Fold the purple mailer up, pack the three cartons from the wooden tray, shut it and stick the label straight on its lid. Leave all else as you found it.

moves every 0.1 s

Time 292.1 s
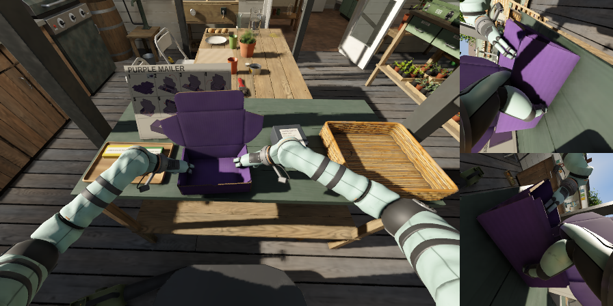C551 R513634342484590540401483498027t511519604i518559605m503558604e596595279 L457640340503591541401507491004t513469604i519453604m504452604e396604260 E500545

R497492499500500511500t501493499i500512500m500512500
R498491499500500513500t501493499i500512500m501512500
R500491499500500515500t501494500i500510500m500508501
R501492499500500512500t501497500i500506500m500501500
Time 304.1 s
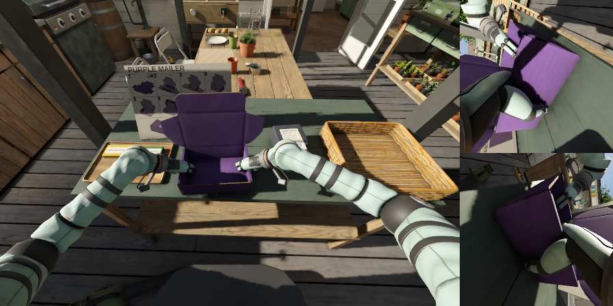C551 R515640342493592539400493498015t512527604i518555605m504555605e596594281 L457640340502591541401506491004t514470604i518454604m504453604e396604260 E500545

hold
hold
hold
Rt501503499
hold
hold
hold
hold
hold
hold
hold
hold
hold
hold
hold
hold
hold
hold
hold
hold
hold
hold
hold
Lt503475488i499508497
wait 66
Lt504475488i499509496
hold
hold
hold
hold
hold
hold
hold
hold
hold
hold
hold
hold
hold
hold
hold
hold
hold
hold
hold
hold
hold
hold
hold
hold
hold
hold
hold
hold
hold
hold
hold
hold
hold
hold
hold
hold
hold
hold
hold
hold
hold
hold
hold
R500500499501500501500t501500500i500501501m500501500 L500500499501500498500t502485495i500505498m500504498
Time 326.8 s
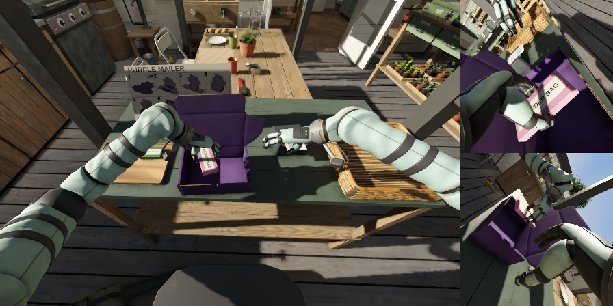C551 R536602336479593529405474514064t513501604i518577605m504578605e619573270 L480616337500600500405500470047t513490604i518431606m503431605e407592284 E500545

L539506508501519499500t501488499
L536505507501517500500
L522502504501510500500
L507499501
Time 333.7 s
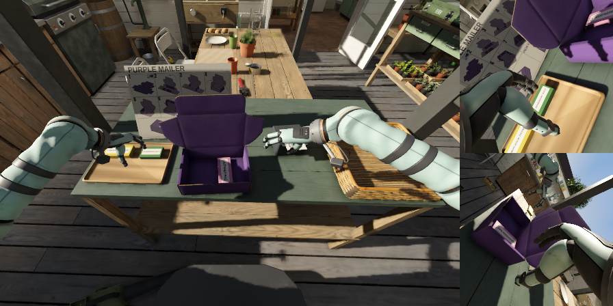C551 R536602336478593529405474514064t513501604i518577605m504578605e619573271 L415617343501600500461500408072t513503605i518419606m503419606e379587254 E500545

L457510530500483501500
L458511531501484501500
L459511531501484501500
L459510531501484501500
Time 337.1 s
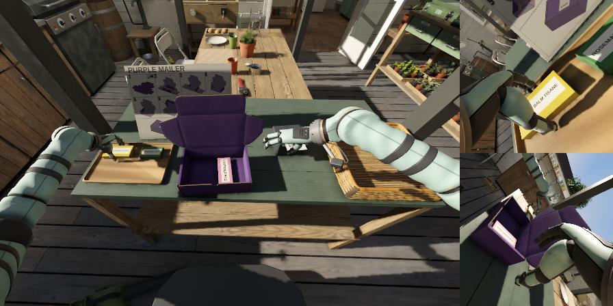C551 R536602336478593529405474514064t513501604i518577605m504578605e619573270 L383639363500600501502501400061t513498605i518423606m503424605e388591266 E500545

Lm500505500
Lt500496500i500503500m500505500
Lt500501500i500504500m500500499
Lm500499500
Lt500498500i500499500m500501500
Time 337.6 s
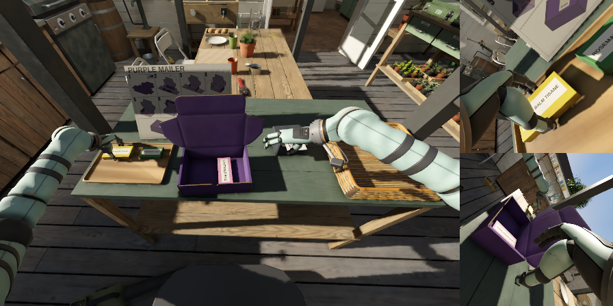C551 R536602336478593529405474514064t513501604i518577605m504578605e619573270 L383639363500600501502501400056t513497605i518428606m503427605e388591266 E500545

Lt500492500i500501500m500503500
Lt501487500i500504500m500505500
Li500506500
Li500507499m500505499
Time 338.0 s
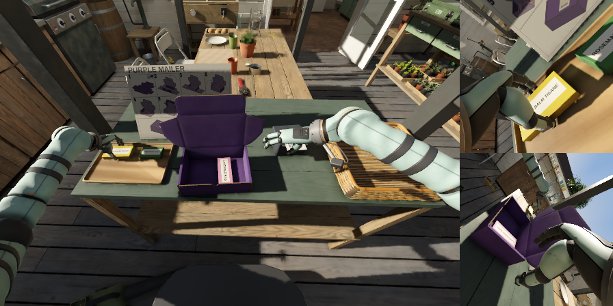C551 R536602336478593529405474514064t513501604i518577605m504578605e619573270 L383639363500600501502501400053t513494605i518427606m503428606e388591266 E500545

Lt500490499m500506499
Li499506500
hold
hold
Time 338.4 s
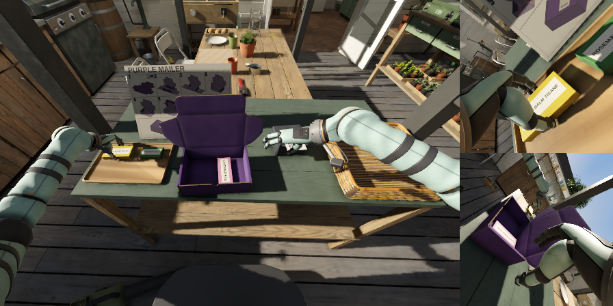C551 R536602336478593529405474514064t513501604i518577605m504578605e620573270 L383639363500600501502501400053t513494604i517428605m503428605e388591266 E500545

hold
L501492499
L501481498
L505475493500502500500
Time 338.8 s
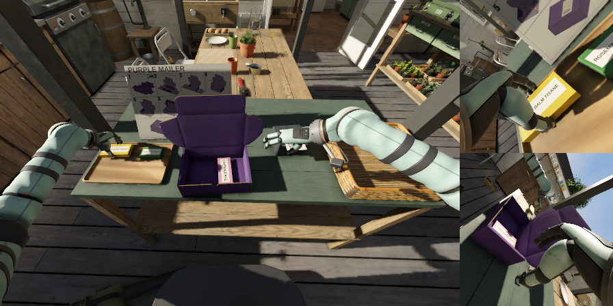C551 R536602336478593529405474514064t513501604i518577605m504578605e620573270 L384634363500600501501501400053t513494604i517428606m503428605e387590266 E500545

L513476484500505500500
L521480474500509500500
L529485466500513500500
L533488461499515499500
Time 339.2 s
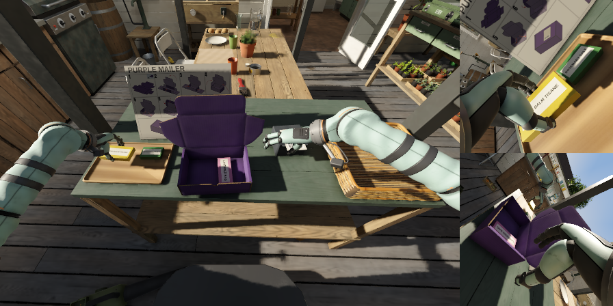C551 R536602336478593529405474514064t513501604i518577605m504578605e620573270 L394627351499600501486501401053t513494604i517428606m503428605e381589257 E500545

L534488460499516499500e489500474
L536489461499516500500
L537489463499516499500
L538489469499516499500
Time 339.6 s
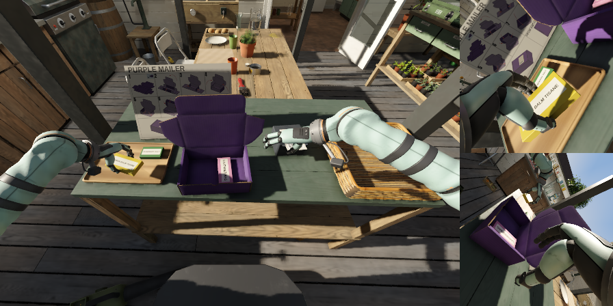C551 R536602336478593529405474514064t513501604i518577605m504578605e619573271 L409622335499600501463500407053t513494604i517428606m503428605e376588246 E500545

L538489477500517499500
L537490486499518500500t499489500i501506500
L537490494499519500500
L538489498500519499500e509503522
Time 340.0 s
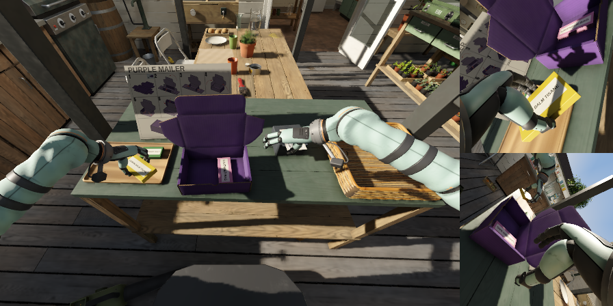C551 R536602336479593529405474514064t513501604i518577605m504578605e619573271 L423619331499600500443500418053t512494605i518428606m503428605e376586248 E500545

L538489500500518499500e511505524
L538490501500518499500e513503527
L538490501500518500500e514502529
L538491502500518500500e517502529
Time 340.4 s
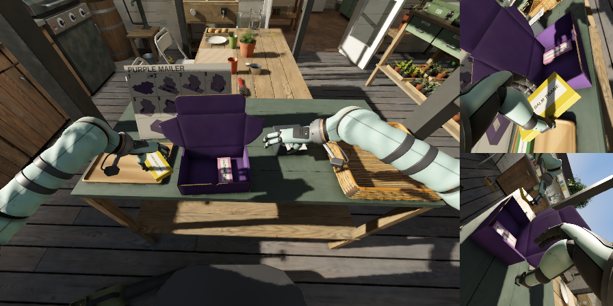C551 R536602336479593529405474514064t513501604i518577605m504578605e619573271 L442615331499600501420500440053t512494605i518428606m503428605e381587259 E500545

L538494503500518499500e520503529
L538497505500518499500e523504529
L537500506500518500500e525505530
L537501507500518500500e528504529
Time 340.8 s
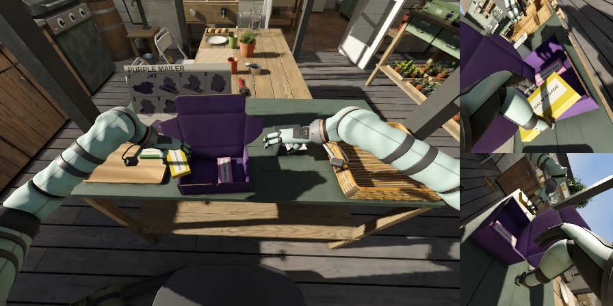C551 R536602336479593529405474514064t513501604i518577605m504578605e619573271 L457614333500600500408500461053t512494605i518428606m503428605e390589272 E500545

L537503508500518500500e530504527
L537504508500518500500
L537504508500518499500
L529502506501513499500
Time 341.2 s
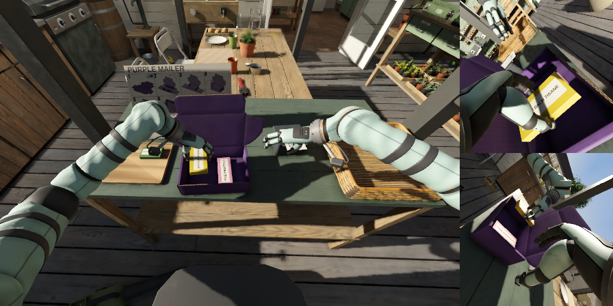C551 R536602336478593529405474514064t513501604i518577605m504578605e619573270 L475617338500600500400500490053t512494605i518428606m503428605e404590283 E500545

L513500502501506500500t501489500i499506500
L502499499
hold
hold
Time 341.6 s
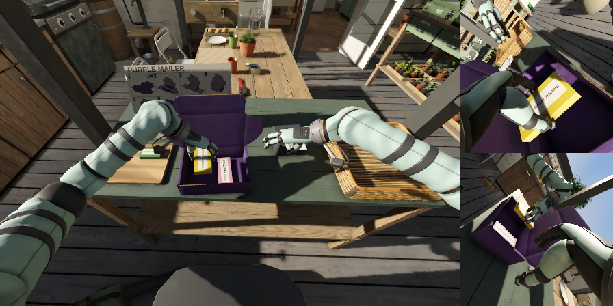C551 R536602336478593529405474514064t513501604i518577605m504578605e619573270 L477617338500600500400500493053t512494605i518428606m503428605e407590286 E500545

hold
hold
L498499500
hold
hold
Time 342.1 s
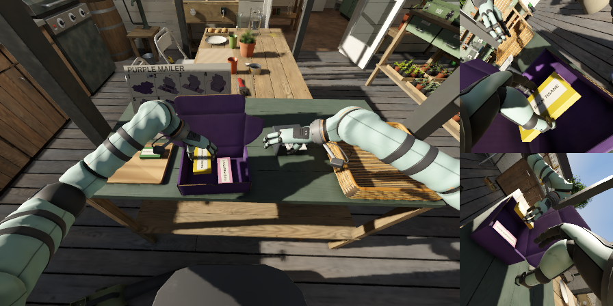C551 R536602336478593529405474514064t513501604i518577605m504578605e619573270 L476617338500600500400500493053t512494605i518428606m503428605e407590285 E500545

hold
L499512499
L499525500
L499530499
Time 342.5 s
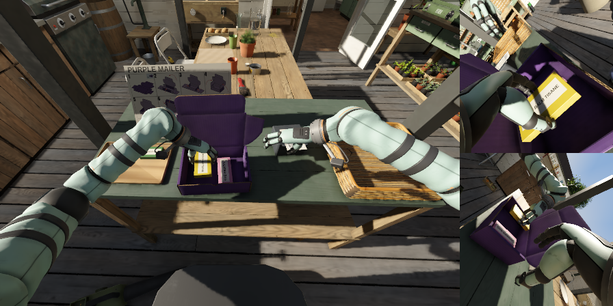C551 R536602336478593529405474514064t513501604i518577605m504578605e619573270 L476625339500600500400500493053t513494605i518428606m503428605e408593284 E500545

L499530499
L499527499
L499521499
L499517499
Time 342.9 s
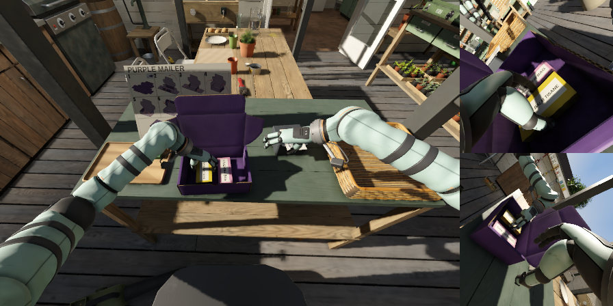C551 R536602336478593529405474514064t513501604i518577605m504578605e619573270 L476636339500600500400500493053t513494605i518428606m503428605e410598281 E500545

L500513499
L500506499
hold
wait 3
L499499499t501494500i500503500m500502500
